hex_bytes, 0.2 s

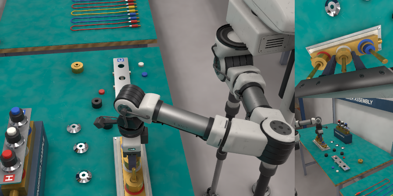R -42 882 713, 0 100 0, -6 0 100, 47. Base. Camera 959, 0 67 74, 100 0 0

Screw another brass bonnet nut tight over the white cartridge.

7FF7FD7F48077F891F704800800800
